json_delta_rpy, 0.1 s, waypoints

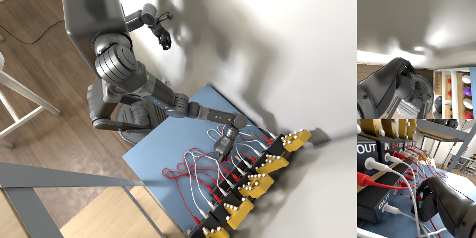R 365 -564 14, -5 -48 -88, -89 -38 25, 2, tips 17 34 107, 19 57 108, 6 45 63, -10 43 56, -22 42 51. L 261 114 110, 3 -64 -77, -54 -66 53, 8, tips 18 -31 106, 18 -63 108, 7 -44 74, -10 -41 66, -21 -39 60. Base. Camera 77 -608 940, 13 33 -94, 95 -30 3

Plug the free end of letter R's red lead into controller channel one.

{"right": {"position": {"x": 0.8, "y": -2.4, "z": -0.3}, "rotation": {"roll": 0.1, "pitch": -0.2, "yaw": 0.2}, "grip": 0.00, "thumb": {"thumb_x": 1.5, "thumb_y": 6.5, "thumb_z": -3.0}, "index": {"index_x": 0.4, "index_y": -7.5, "index_z": -3.0}, "middle": {"middle_x": 0.0, "middle_y": -0.7, "middle_z": 0.6}, "ring": {"ring_x": -0.2, "ring_y": -0.9, "ring_z": 0.7}, "little": {"little_x": 0.4, "little_y": 0.0, "little_z": 0.1}}, "left": {"position": {"x": -0.8, "y": -0.1, "z": 0.2}, "rotation": {"roll": 0.7, "pitch": 0.1, "yaw": 0.4}, "grip": 0.09, "thumb": {"thumb_x": 0.5, "thumb_y": 0.0, "thumb_z": -0.2}, "index": {"index_x": 0.0, "index_y": -0.7, "index_z": 0.0}, "middle": {"middle_x": 0.0, "middle_y": 0.6, "middle_z": 0.0}, "ring": {"ring_x": 0.0, "ring_y": 0.2, "ring_z": -0.7}, "little": {"little_x": 0.2, "little_y": 0.0, "little_z": 0.1}}, "base": {"forward": 0.1, "left": 0.1, "turn_left": 0.0}}
